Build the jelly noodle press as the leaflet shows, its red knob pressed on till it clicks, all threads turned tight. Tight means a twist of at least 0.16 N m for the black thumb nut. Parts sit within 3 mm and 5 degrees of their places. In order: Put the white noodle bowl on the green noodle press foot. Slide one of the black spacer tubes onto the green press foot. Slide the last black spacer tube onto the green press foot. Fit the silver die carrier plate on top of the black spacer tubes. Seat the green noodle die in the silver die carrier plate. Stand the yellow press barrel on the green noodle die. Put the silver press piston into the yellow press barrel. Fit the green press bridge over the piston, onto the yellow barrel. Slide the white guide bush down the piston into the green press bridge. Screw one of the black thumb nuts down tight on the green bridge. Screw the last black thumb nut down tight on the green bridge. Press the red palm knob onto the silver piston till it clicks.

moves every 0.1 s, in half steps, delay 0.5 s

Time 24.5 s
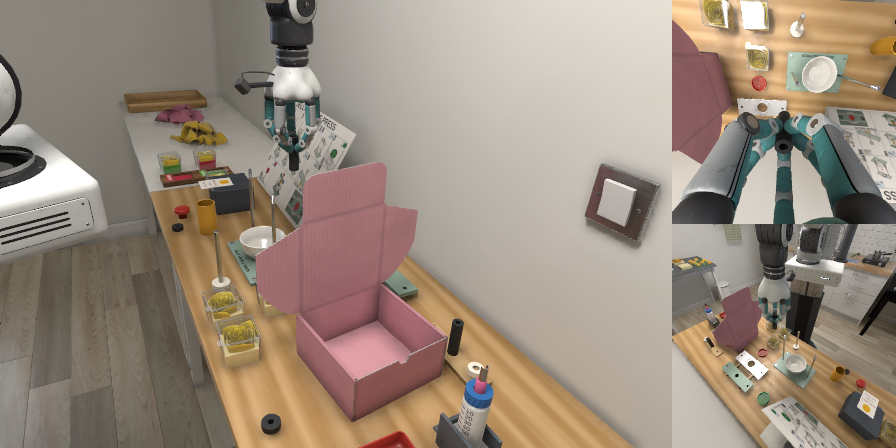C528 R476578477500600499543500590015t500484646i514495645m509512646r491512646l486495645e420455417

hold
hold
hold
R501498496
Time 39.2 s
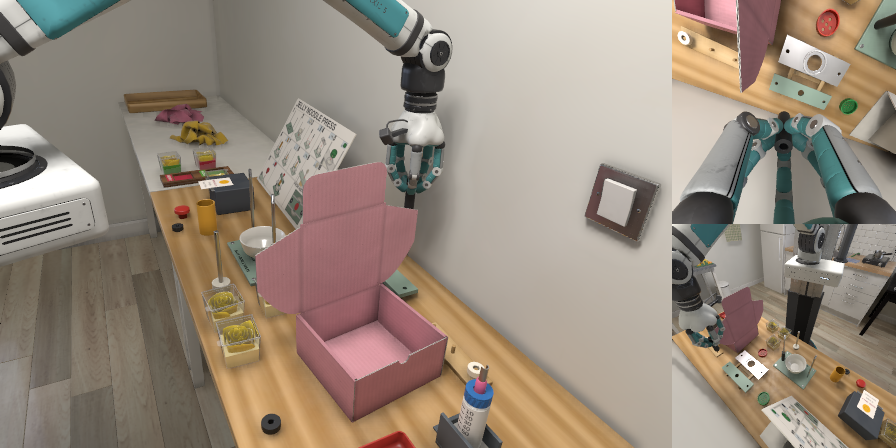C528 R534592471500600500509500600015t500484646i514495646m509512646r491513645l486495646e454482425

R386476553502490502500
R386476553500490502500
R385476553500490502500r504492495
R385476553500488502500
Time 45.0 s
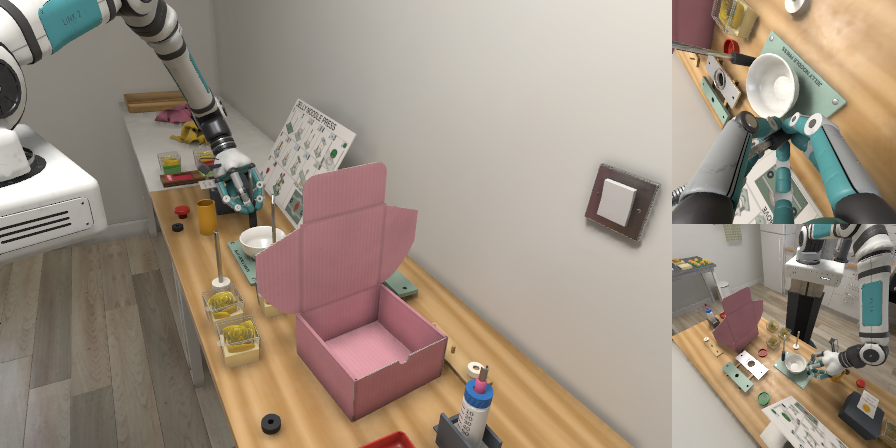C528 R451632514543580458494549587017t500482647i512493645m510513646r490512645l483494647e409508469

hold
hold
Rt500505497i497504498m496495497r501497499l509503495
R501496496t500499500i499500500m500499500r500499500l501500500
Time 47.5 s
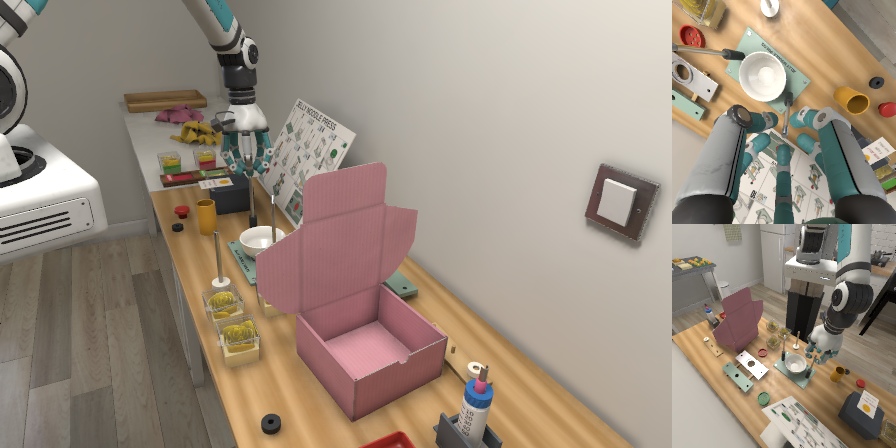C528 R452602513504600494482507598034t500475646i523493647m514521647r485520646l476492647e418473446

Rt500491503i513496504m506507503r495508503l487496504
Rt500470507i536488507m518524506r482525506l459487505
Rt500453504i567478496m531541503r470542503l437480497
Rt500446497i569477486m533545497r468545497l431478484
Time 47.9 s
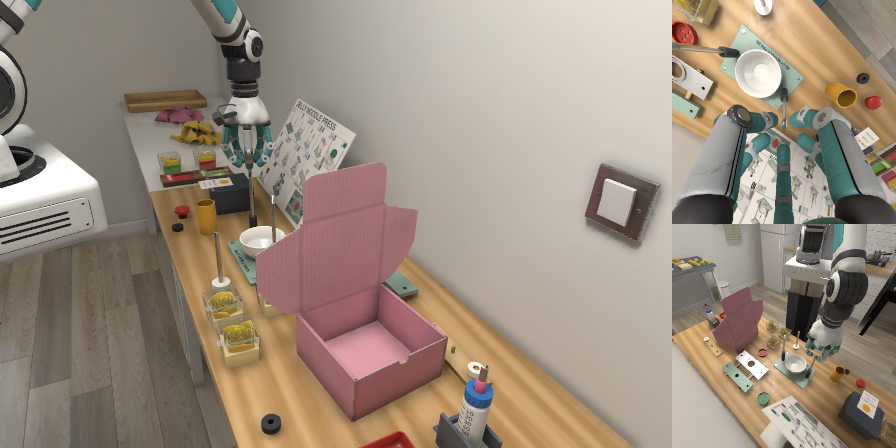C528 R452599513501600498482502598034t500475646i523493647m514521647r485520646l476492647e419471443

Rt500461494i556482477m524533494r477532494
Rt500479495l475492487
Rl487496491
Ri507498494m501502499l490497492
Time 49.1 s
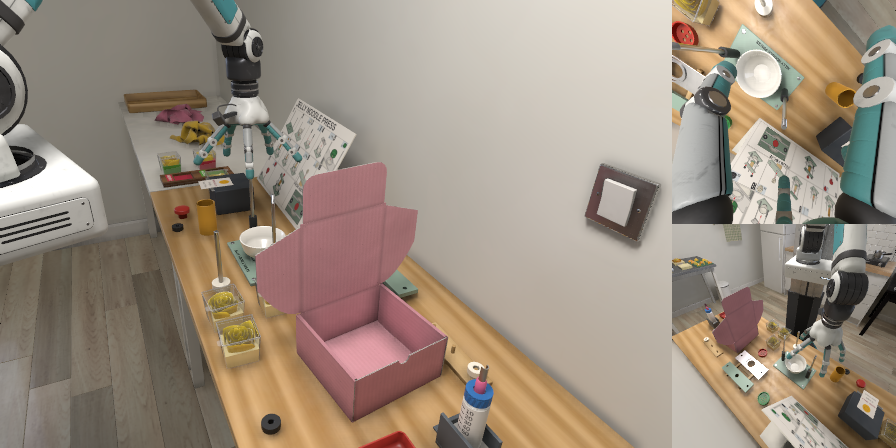C528 R452599513501600498482502598158t500410647i612464629m553572647r448572647l388464630e419471443

R584532480500536500500t500505500m494492500r507491500
R581536476500534500500t500506500m494492500r507491500
R578536468502534500500t500507500m494491500r507491500
R575536463502536500500t500508500m494491500r507490500
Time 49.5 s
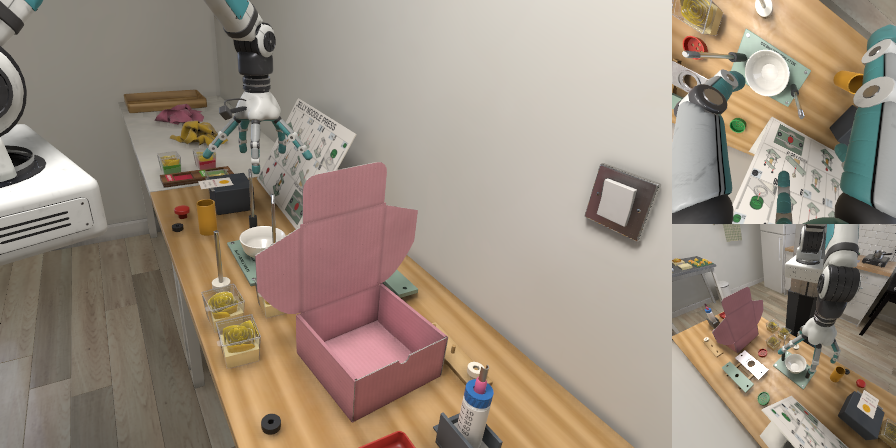C528 R461596511500600498500502600139t500422647i613464629m546563647r454562647l388463629e422471442

R570536455500536500500t500508500m493491500r506492500
R567538448500534500500t500508500m494492500r503496500
R560538441500534498500t500508500m497496500r502497500
R555536433500534498500t500508500m498497500
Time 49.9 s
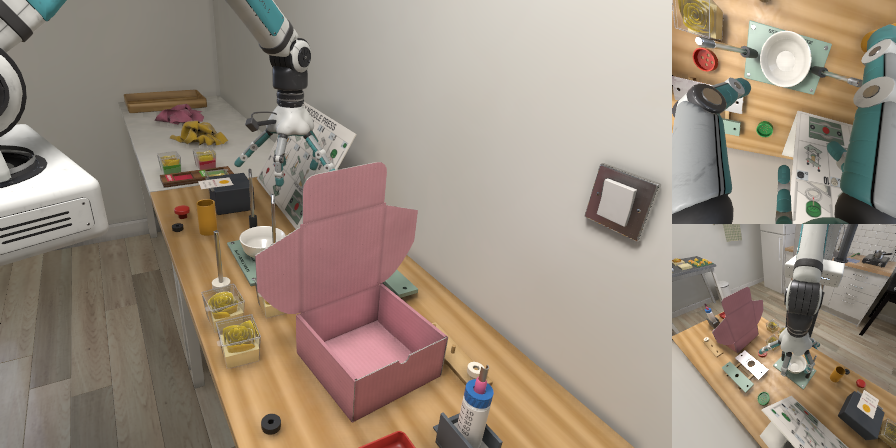C528 R479604507499600497528503596118t500430647i613464629m539554647r463552647l388463629e432479443

R548536428500534500500t500504500
R544536427500534500500t500505500
R542538427498538500500t500503499i499500500m498497499r502498499
R540542429498540500500t500507499i496501504m496495499r504495499l504501504
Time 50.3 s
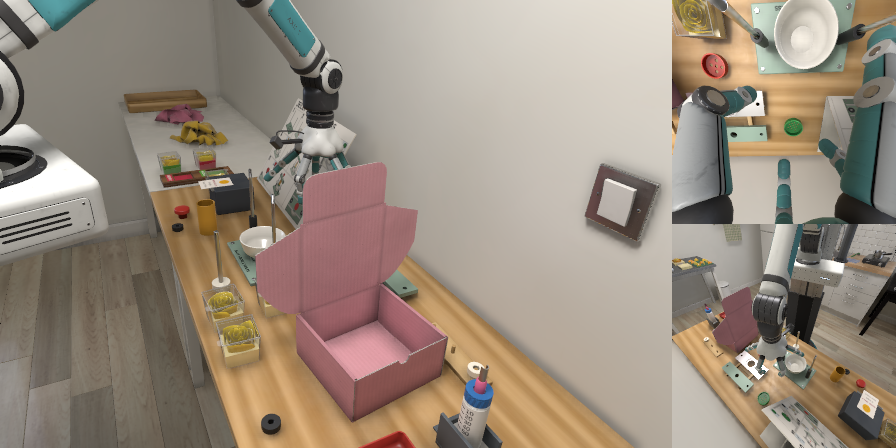C528 R494612498498600498552503585095t500439647i613464629m532544647r469542647l388463629e442485441

R535546436500534500500t500501500i501500500m500500499r500499500l499500500
R529546447500526498500m501502500r499501500
R515542467498518498500
R506532485500510500500i501499499
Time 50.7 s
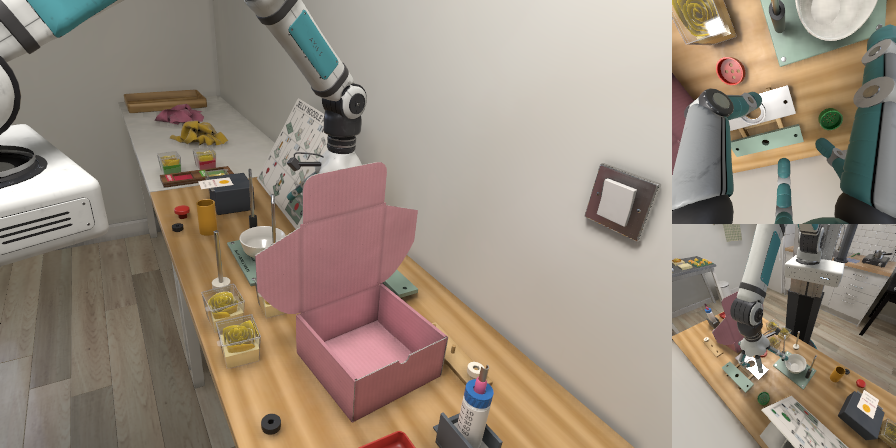C528 R505620484497600498572503569088t500446647i613464629m530541647r470541647l388463629e450488436

R499516496500504500500
R500504498
hold
hold
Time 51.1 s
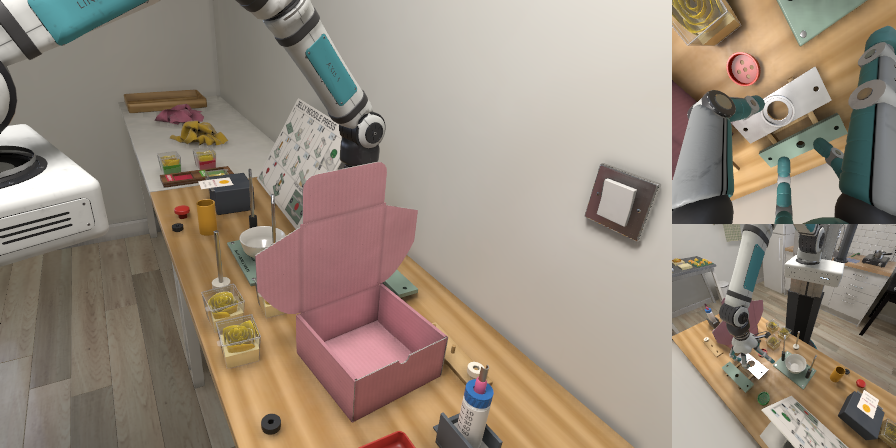C528 R513630470497600498587504549082t500450647i612464630m529539646r472539646l388464630e457494431

hold
hold
R498498498
hold
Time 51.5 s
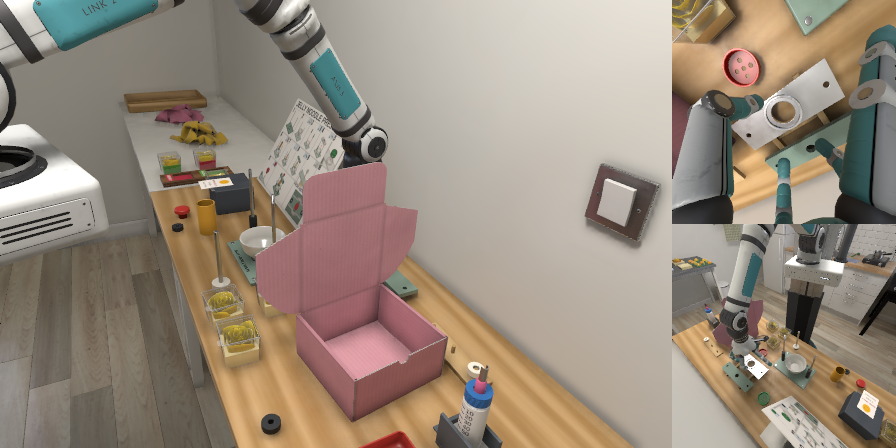C528 R514635468496600498590504544085t500449647i612463629m529541646r471540646l388464630e459497431

R498498500
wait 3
R499522496
R499546496
R500558498
R500554498
R498544498
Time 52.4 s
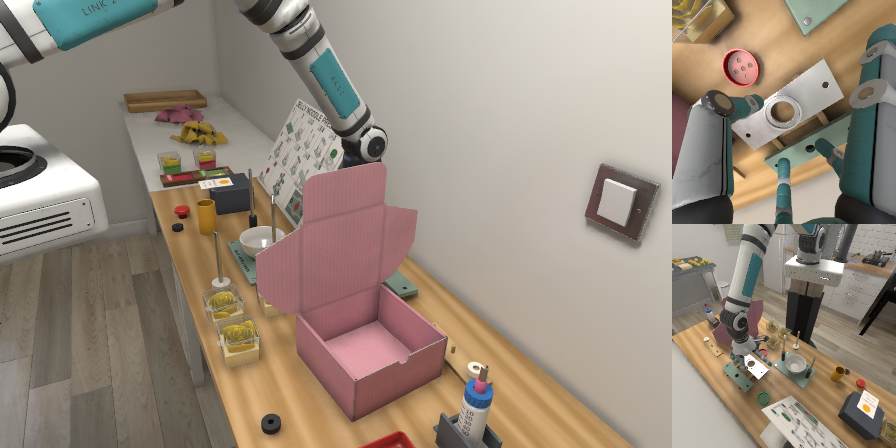C528 R514635469497600498590504544085t500449647i613463629m529541646r471540646l388464630e459497431

R497528496
R500512498
R500502498
hold
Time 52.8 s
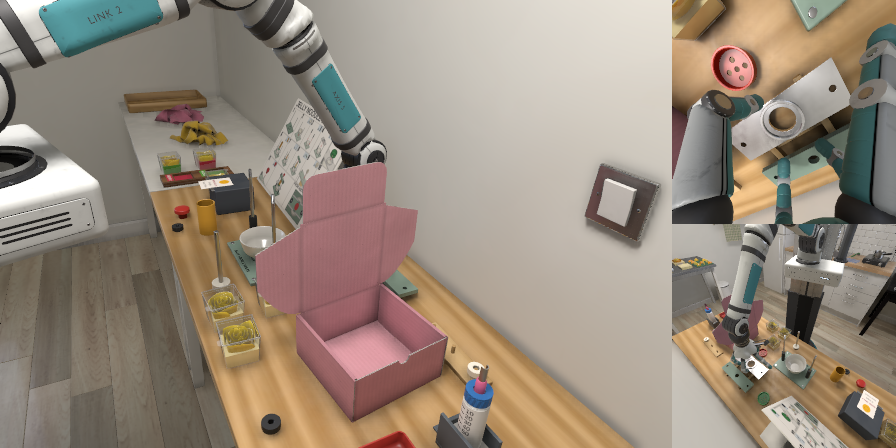C528 R514643469496600498590504544085t500449647i613463629m529541646r471540646l388464630e461503433

hold
Rt500502500m499499501r501499501
Rt500506500m497496501r503496501
Rt500509499m495493500r505493500
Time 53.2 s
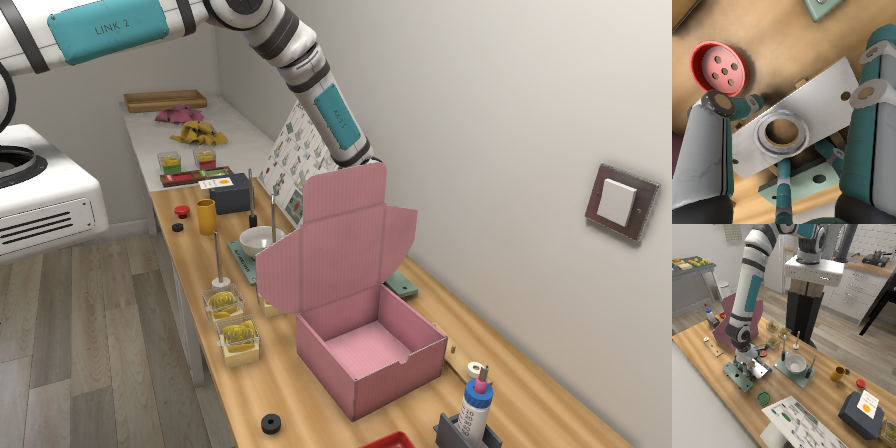C528 R514650468497600498590504544085t500449647i613463629m529541646r471540646l388464630e463508434

R498500498500500500500t500511500m493491500r507491500
Rt500501500m497495500r503495500
Rt500504499m499497499r502497499
Rt500513496i498501502m495491497r506491497l501500501
Rt500522492i495502505m490486494r510485494l504501504
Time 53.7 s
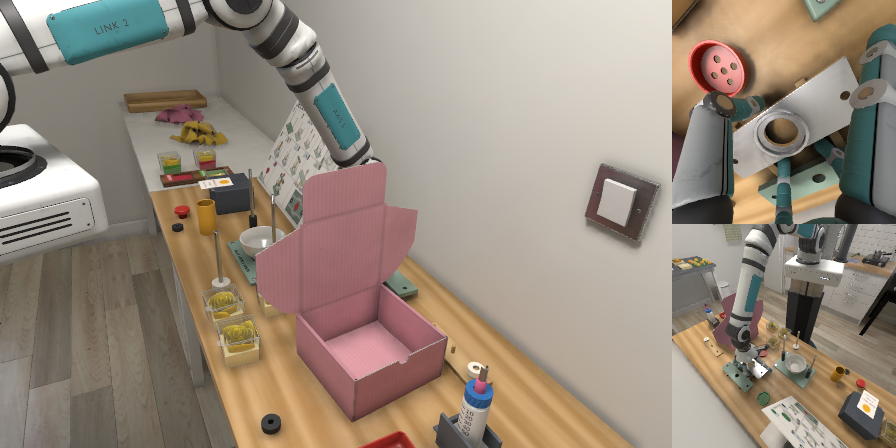C528 R514650469497600498590503544078t500454647i613463629m528539647r473538647l388464630e463508434

Rt500524491i493503506m489483494r511483494l507502506
R500500498t500524491i493502506r511482494l507502506
R500494498i494502505r510482494l506502505
R500474498i494502505m492483495r509482494l505502504
R498446502i494502504m493482494r507482494l504501503
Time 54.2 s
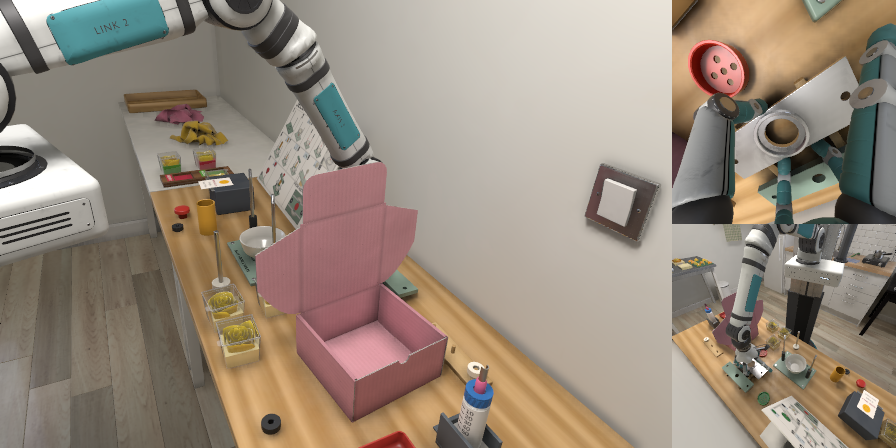C528 R514650468497600498590503544072t500456647i613463629m526536647r475536647l389464631e462508434

R488414518
R475394534
R464396556i496501503m494482495r506481494l502501501
R454408569i494502504
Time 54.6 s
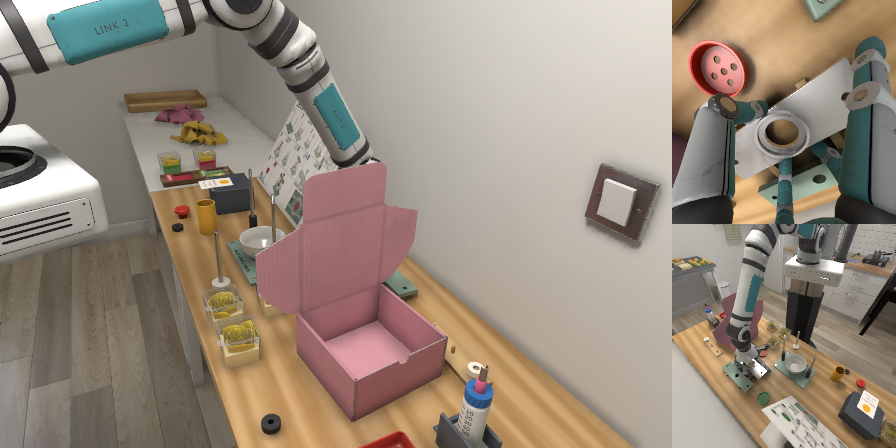C528 R513650468497600498590504544068t500457646i605466636m523535646r477535646l395466637e462508434

R445420579i495502503m495481495r505481494
R436426576i499500501m495481494r505480494l504501503
R422428564i498501501l506502504
R412426547i496501502r505480494l505502503
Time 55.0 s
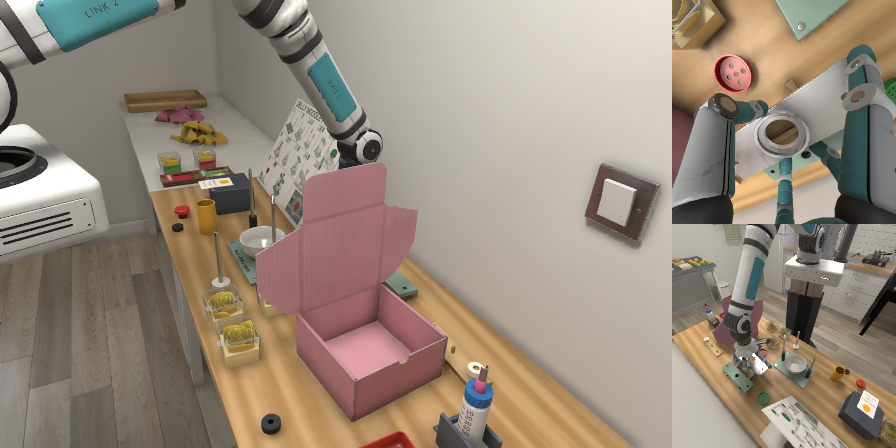C528 R511634472497600499590503544068t500457646i600467639m523535646r477535646l399467639e457496433

R405426526i497501502m496481494r504480494l502501501
R400428511i495501503m496480494l503501502
R397436499l505502503
R398448493
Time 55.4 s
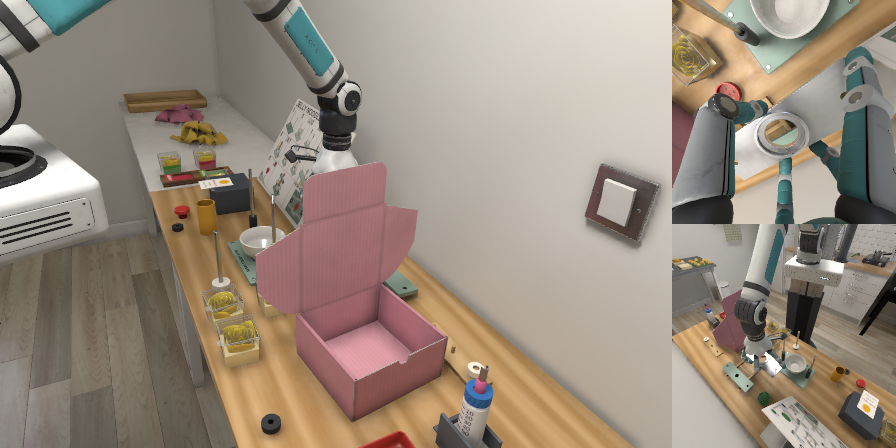C528 R498615491497600498590503544068t500457646i600468640m523535646r477535646l399467639e443483438

R424480491
R455510495i496501502m497480494r503479494l506502503
R481516497
hold
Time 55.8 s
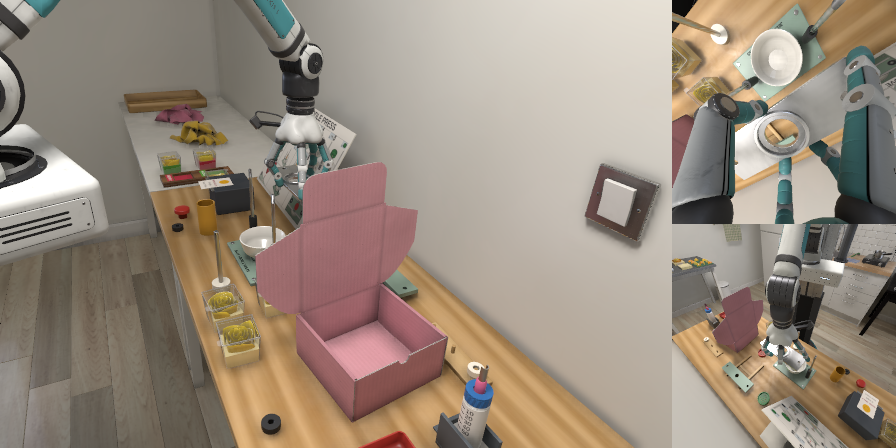C528 R477600497498600498590503544069t500457646i599468640m523535646r477535646l399467639e429469435

Ri494502503r502480494l507502504
hold
hold
Ri493502504m497481494r501479494
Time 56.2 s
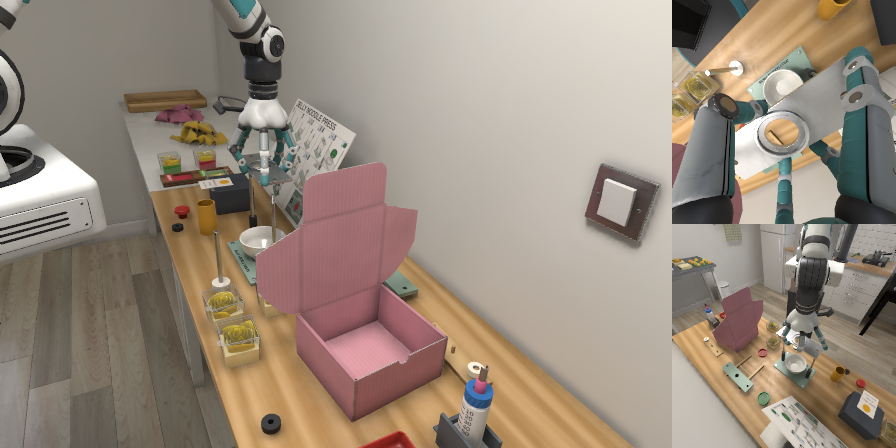C528 R463597496498600498590503544069t500457646i599468640m524535646r477535646l400468639e423465434

R501498496
hold
Rm498481494r501480494
hold
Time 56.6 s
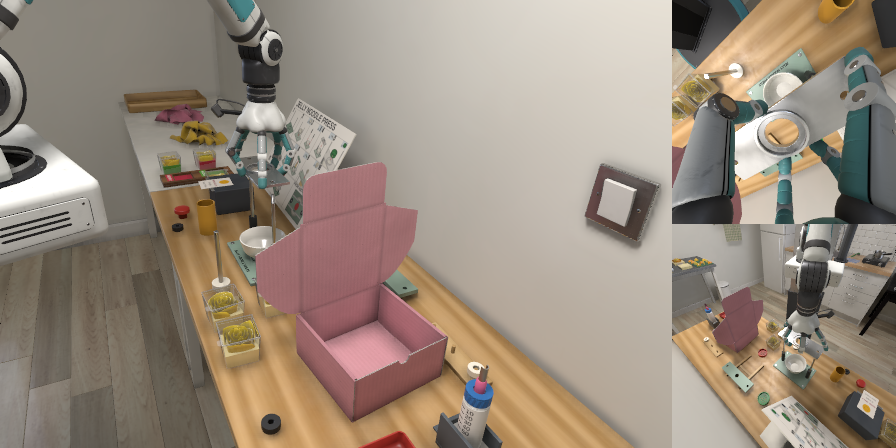C528 R462598496497600498590503544069t500456646i598468641m524534646r477534646l400468639e423465434

hold
R499508496502500502500m499481494r500480494
R499520496505500503500
R501522496505500503500
R502518498
R500516498r499480495
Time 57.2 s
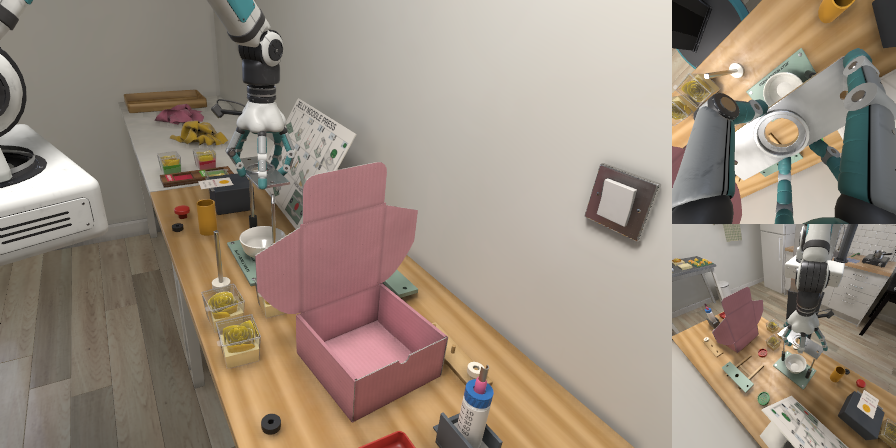C528 R462598496497600498590504544069t500456647i597468641m524534646r477534646l400468639e423466434

R498512498
R500504498
Rm500481495r498480495
hold
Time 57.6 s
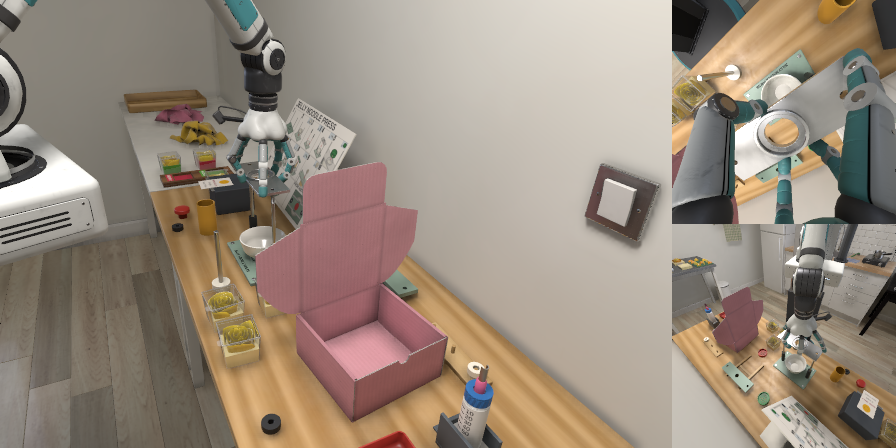C528 R462602496495600501589504544069t500456647i597468641m524534646r476534646l400468639e425467435

hold
R500514498
R500530498500498500500
R499524496
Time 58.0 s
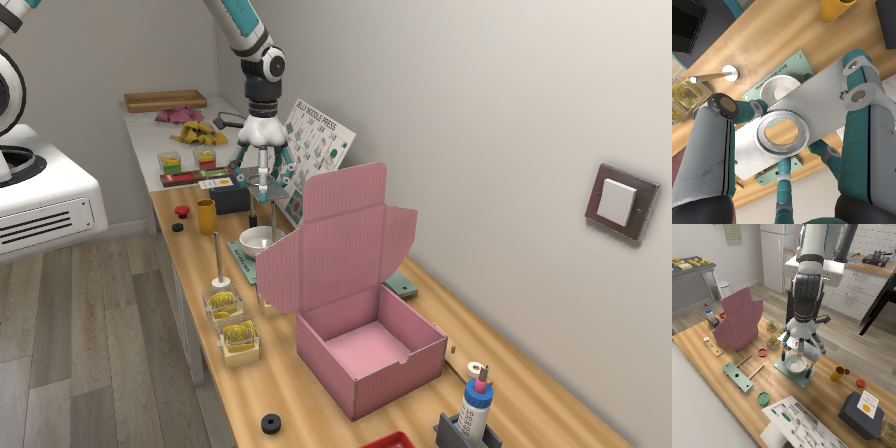C528 R462605496495600501589504545069t500456647i597468641m524534646r476534646l400467639e426468436

hold
Ri493502504m502481495r498480495l507502504
hold
R498500498
R496496501
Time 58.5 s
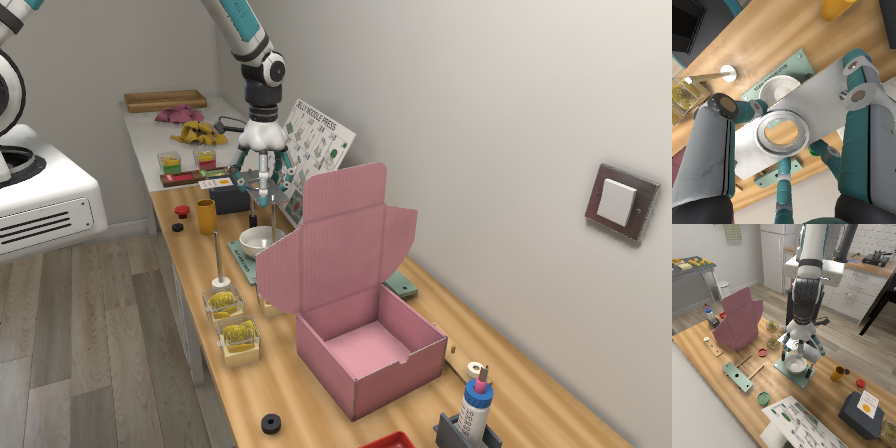C528 R462608496495600500589504545069t500456647i597468641m524534646r476534646l400468639e427470438

R496494503
R503494495
R506496489
R499496492
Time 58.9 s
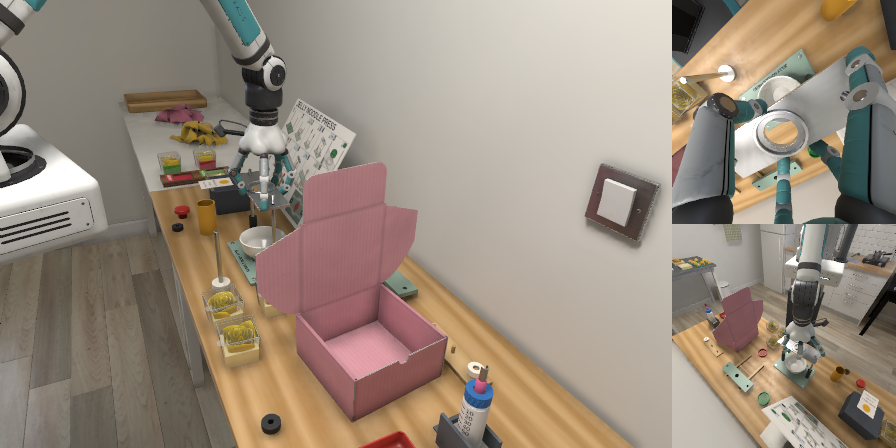C528 R462609496495600501589504545069t500456647i599468640m524534646r475533646l402468640e427471438

R490498497
R496498501
R504498501
R504500497
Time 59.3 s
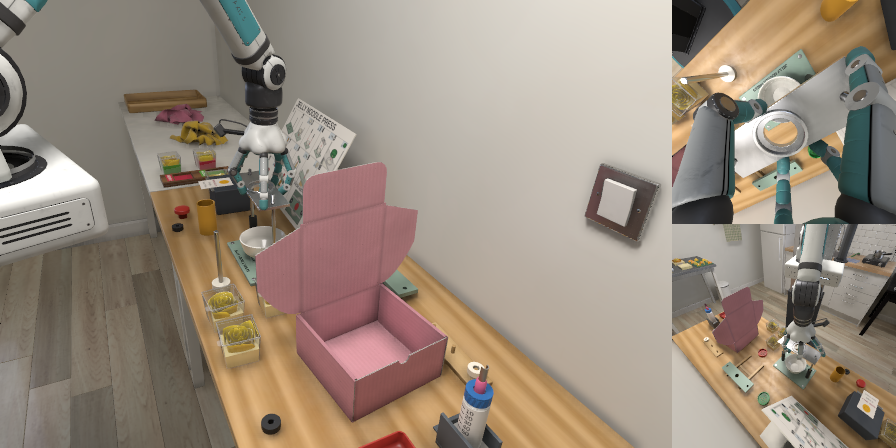C528 R462608496495600501589504545069t500455647i599468640m524534646r475533646l402468641e427471438

R499500494i493502504m503481495l507502504
hold
hold
R499528496
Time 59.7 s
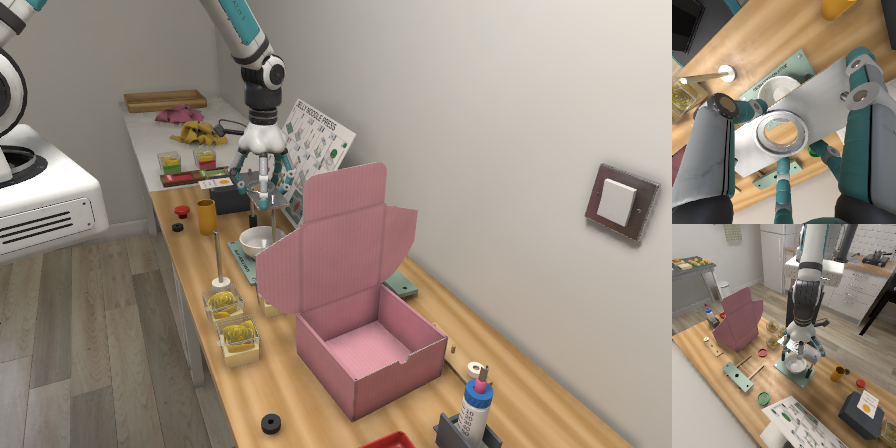C528 R462608496495600501589504545069t500455647i599468640m524534646r475533647l403468641e427470438

R499560496
R499580496
R497584496
R497572496
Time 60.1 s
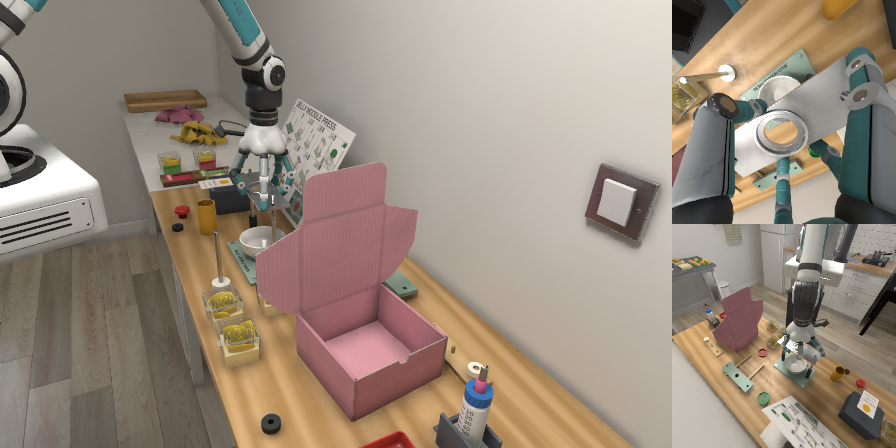C528 R462609496495600501589504545069t500455647i599468640m524534646r474533647l403468641e427471438

R497554496
R499534496
R499520496
R497510496
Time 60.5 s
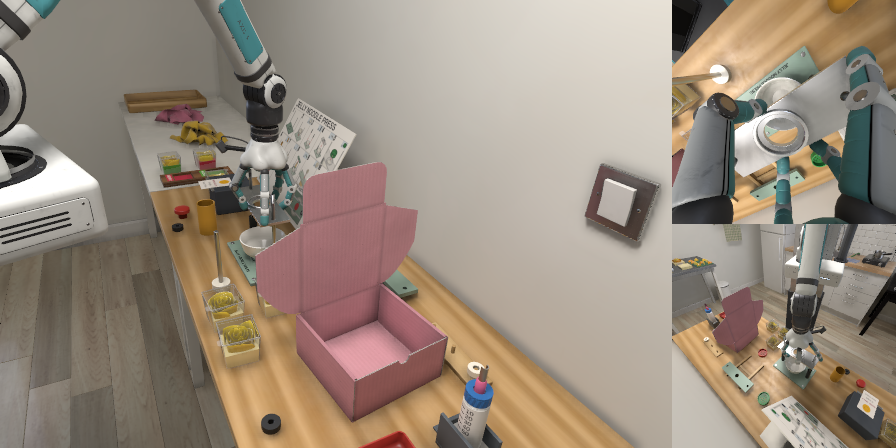C528 R462620496495600500589504545069t500455647i599468640m525534646r474533647l404468641e430477443

hold
hold
hold
Rt500520494i495501503m499487497r502487497l505502503
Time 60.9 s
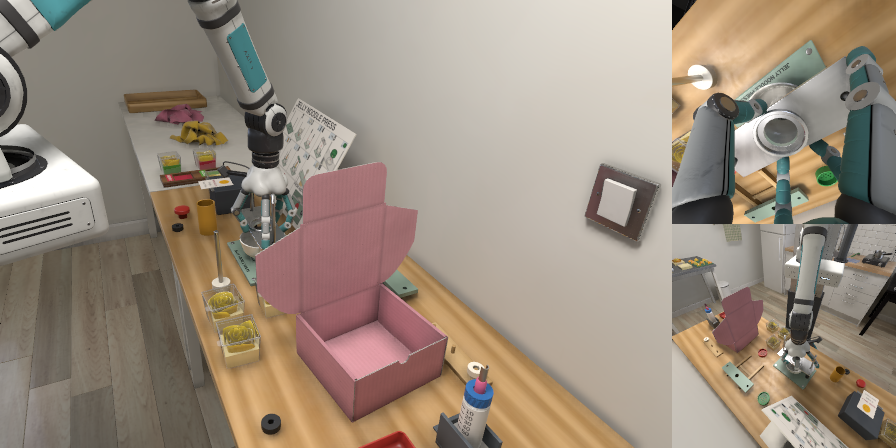C528 R462633496495600500589504545069t500455647i599468640m525534646r474533647l404468641e434485448

R497500496t500507498i499500501m501495499r500495499l502501501
Rt500499500i501500500m501500500r499500500l501500500
R499498496m501500500r499500500
R499496496t500499500i500500499m501500500r499500500
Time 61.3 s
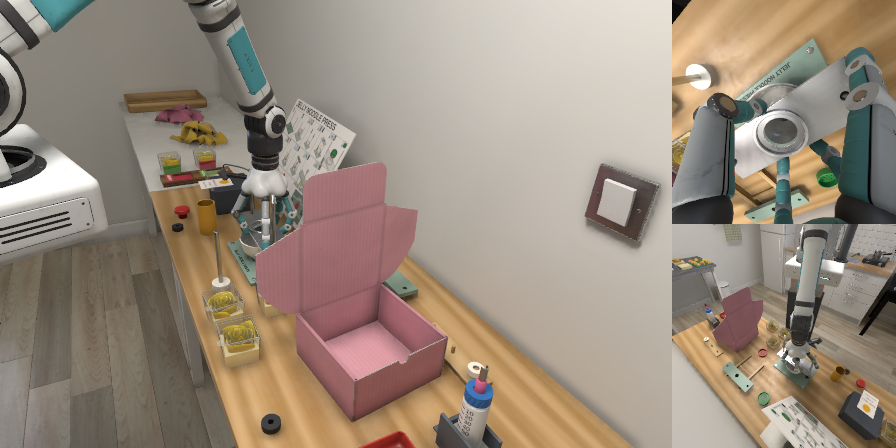C528 R462634496496600499589504545069t500455647i599469640m525533646r474533647l402468640e434486449

R500492498t500499500i499500500m501500500r498500500
R500472498t500497500m502501500r497502500
R500446498t500495500i505498497m504504500r495505500l496499498
R499414496t500497500i509497493l491497494
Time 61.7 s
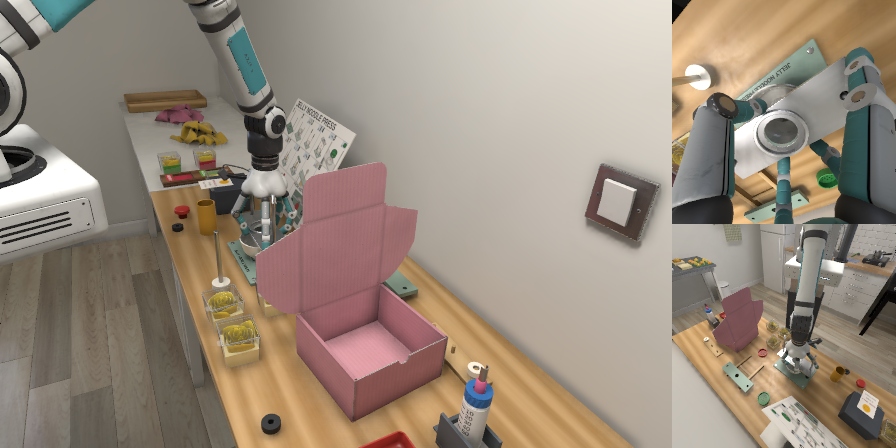C528 R462634496496600499589504545071t500455647i599469640m525535646r475534647l400468639e434486449

R500396498t500499500i511496492r498503500l489496492
R500402498t500501500i509497493r500501500l491497493
R500424498i506497495l494498495
R500458498i503499497l496499497
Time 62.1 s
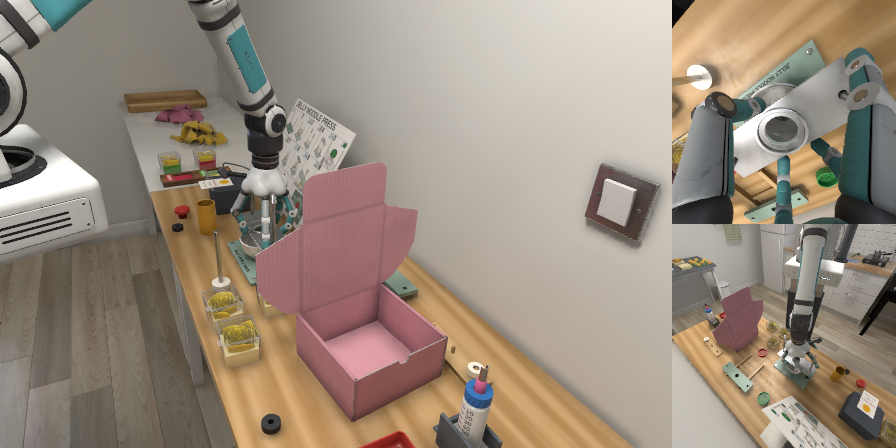C528 R462630496495600500589504545076t500452647i598469640m526536647r473536647l402468640e432482446

R502484498
hold
Ri503499497
hold
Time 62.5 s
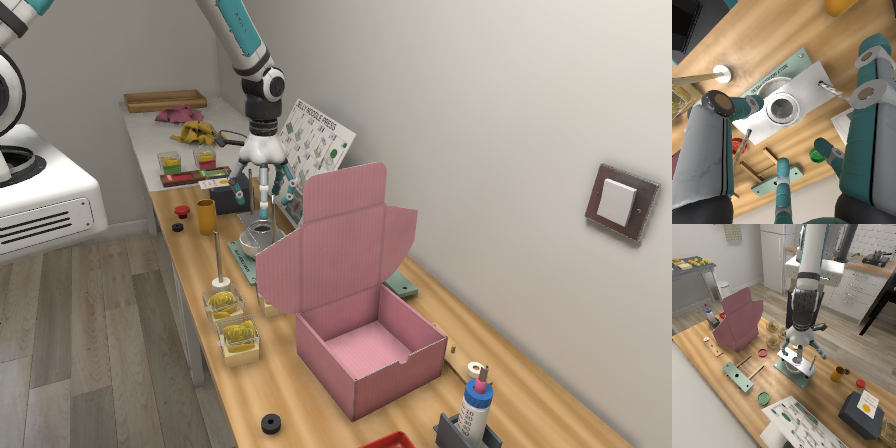C528 R462612496495600501589504545083t500450647i610465632m529540647r470540647l391464633e428472440

Rt500494502i499500500m504505502r497505502l504501503
Rt500481503i490503507m511516503r489515503l512504509
Rt500468502i481506513m519526502r482526502l521507514
Rt500470498i479507511m520528498r480528498l522507513
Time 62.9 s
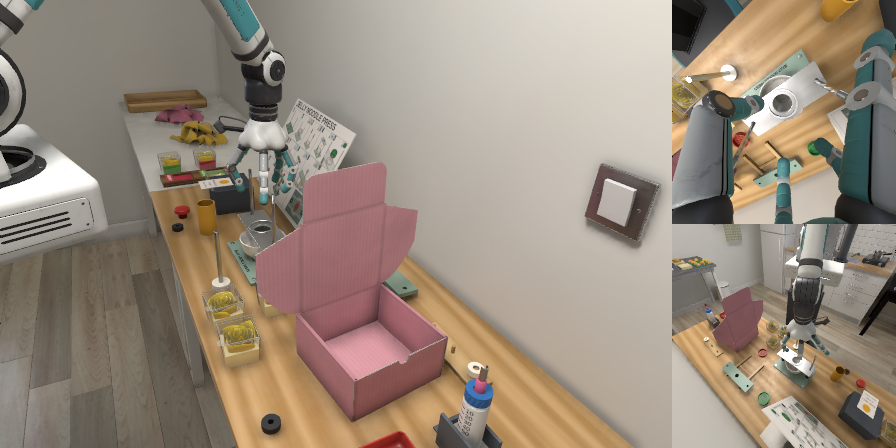C528 R462607496495600501589504545083t500450647i610464632m529540647r470540647l387463629e426470437

Rt500477496i486505506l517505509
Ri493502502
hold
Rl501501501
hold
